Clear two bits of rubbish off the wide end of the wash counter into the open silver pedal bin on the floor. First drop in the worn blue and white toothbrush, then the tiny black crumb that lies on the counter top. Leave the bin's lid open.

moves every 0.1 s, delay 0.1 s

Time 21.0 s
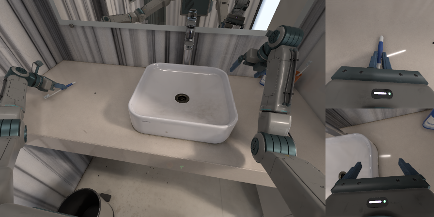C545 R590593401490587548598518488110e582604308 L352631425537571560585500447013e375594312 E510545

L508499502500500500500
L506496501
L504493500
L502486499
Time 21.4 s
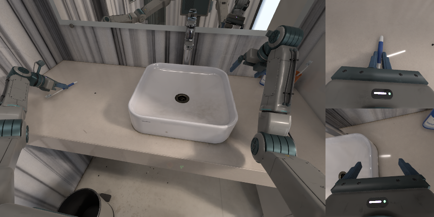C545 R590593401490587548598518488110e582604308 L354631426537571560585500447013e376594313 E510545

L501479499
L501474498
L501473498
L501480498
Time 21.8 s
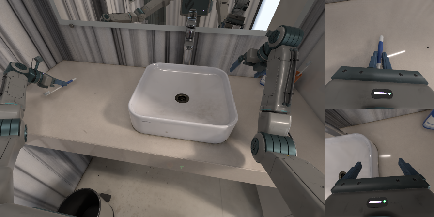C545 R590593401490587548598518488110e582604308 L354625426537571560585500447014e376593313 E510545

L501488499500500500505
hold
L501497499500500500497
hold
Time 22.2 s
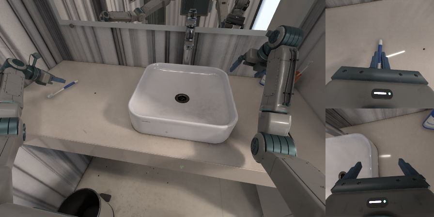C545 R590593401490587548598518488110e582604308 L354622426537571560585500447008e375592313 E510545

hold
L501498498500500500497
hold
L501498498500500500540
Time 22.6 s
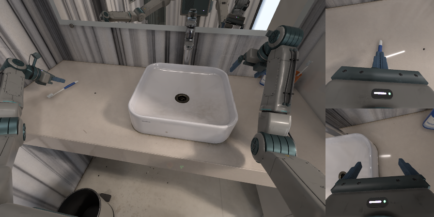C545 R590593401490587548598518488110e582604308 L354622426537571560585500447000e375592313 E510545

L501498499500500500540
L501498499500500500540
L501498499500500500539
hold
L501497498
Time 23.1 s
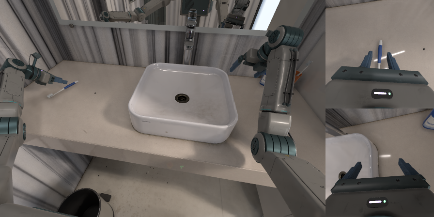C545 R590593401490587548598518488110e582604308 L354622426537571560585500447049e375592313 E510545

hold
hold
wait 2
L501500499
L502503499
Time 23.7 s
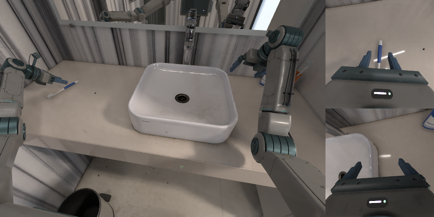C545 R590593401490587548598518488110e582604308 L354622426537571560585500447049e375592313 E510545

L503505500
L503505500
L502505500
L502505500
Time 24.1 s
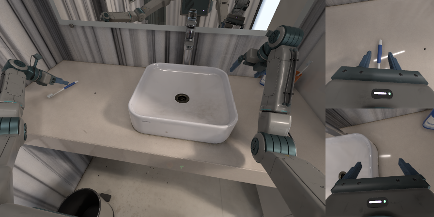C545 R590593401490587548598518488110e582604308 L354624427537571560585500447049e376592313 E510545

L502505500
L502505500
L502505500
L502505500
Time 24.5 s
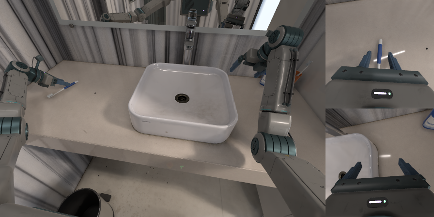C545 R590593401490587548598518488110e582604308 L354626427537571560585500447049e376593314 E510545

L503505500
L503505500
L503506499
L502506499
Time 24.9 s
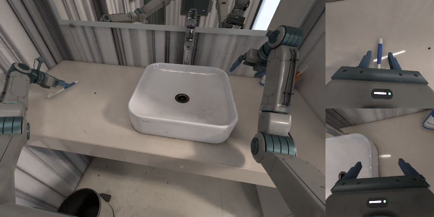C545 R590593401490587548598518488110e582604308 L355628428537571560585500447049e377593314 E510545

L501506499
L501505499
L501505499
L501505498
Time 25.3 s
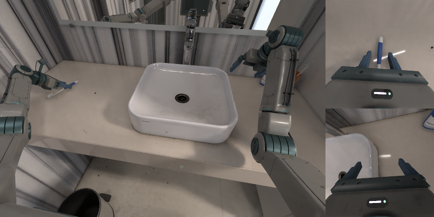C545 R590593401490587548598518488110e582604308 L355631428537571560585500447049e378593315 E510545

L501498498
hold
hold
hold
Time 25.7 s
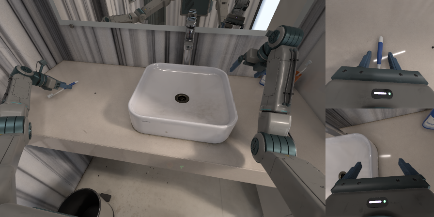C545 R590593401490587548598518488110e582604308 L355631428537571560585500447049e378593315 E510545

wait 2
L501498498500500500460
L501498498500500500460
L501498498501500500460
hold
L501498498500500500460
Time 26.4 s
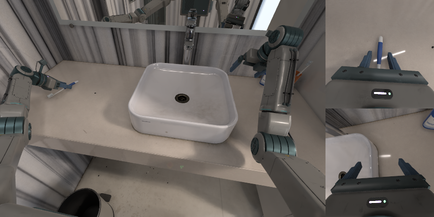C545 R590593401490587548598518488110e582604308 L355631428537570560585500447035e378593314 E510545

L501498499500500500476
hold
hold
hold
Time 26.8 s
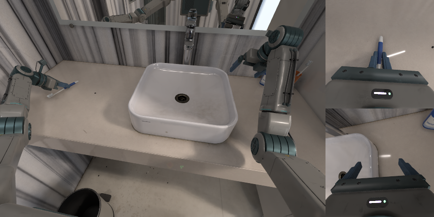C545 R590593401490587548598518488110e582604308 L355631428537570560585500447013e378593314 E510545

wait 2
L501494498
L501488498
L501481498
L501474498
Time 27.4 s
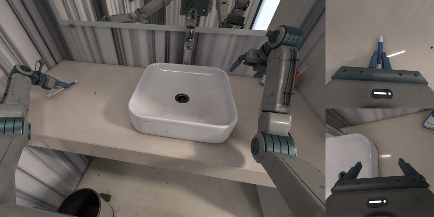C545 R590593401490587548598518488110e582604307 L355630428537571560585500447013e377593314 E510545

L501474499
L501478499
L501485499
hold
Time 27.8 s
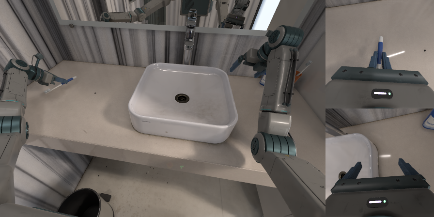C545 R590593401490587548598518488110e582604308 L355623428537570560585500447013e376592314 E510545

hold
hold
hold
L505492488499501499500
L510487477497503498500
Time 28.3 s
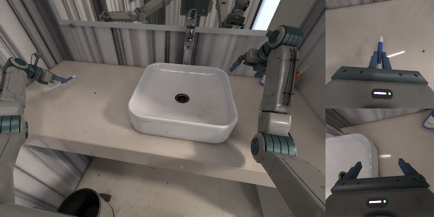C545 R590593401490587548598518488110e582604308 L355622428538570560585500447013e376592314 E510545

L517480462494505497500
L523476451492507496500
L528473442489508496500
L532473436487509496500
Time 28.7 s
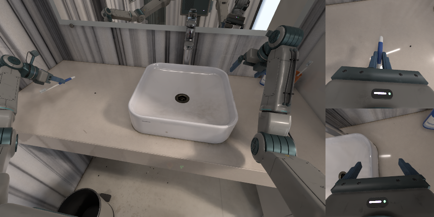C545 R590593400490587548598518488110e583604308 L360616416542573554582494443013e371596306 E510545

L534474432485509496500
L535476430484509497500
L535478429483509498500
L536480428482509500500
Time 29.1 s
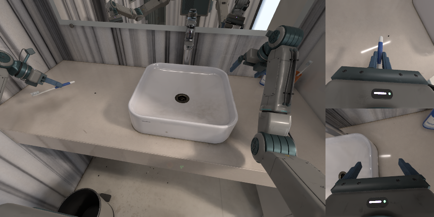C545 R590593401490587548598518488110e583604308 L371608396549579538577482438013e360597293 E510545

L536482427481508501500
L536485426480508502500
L535488426479508503500
L535490426478508504500
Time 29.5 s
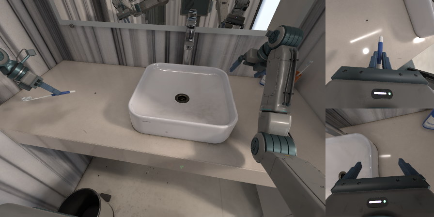C545 R590593401490587548598518488110e582604308 L382603373550585517572470437013e351591281 E510545

L534493425478507505500
L534497425478507506500
L533501424478506508500
L532504424478506509500
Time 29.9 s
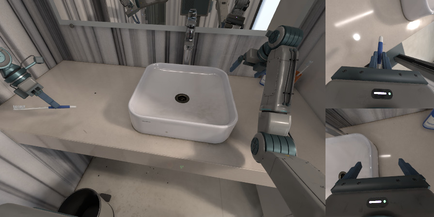C545 R590593401490587548598518488110e582604308 L393602350545589492569460440013e345581272 E510545

L529509424478506511500
L527514425479506512500
L524521427480505513500
L520527429483504514500
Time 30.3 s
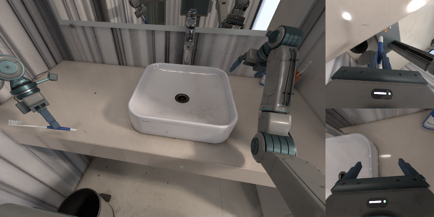C545 R590593401490587548598518488110e582604308 L403606327533589469570455445013e341573267 E510545

L514535433486504515500
L508542438490503517500
L502550444494503517500
L496556451498502517500
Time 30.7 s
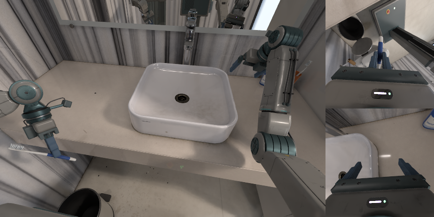C545 R590593401490587548598518488110e582604308 L407618306516587454576460449013e339570263 E510545

L490561460502502516500
L486564467505502516500
L483567474508503515500
L481568479510503515500
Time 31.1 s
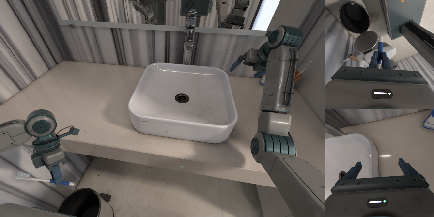C545 R590593401490587548598518488110e582604308 L404638294499589455581474447013e340577257 E510545

L479569484511503514500
L478569488511503514500
L477570492511504513500
L476571495511505513500
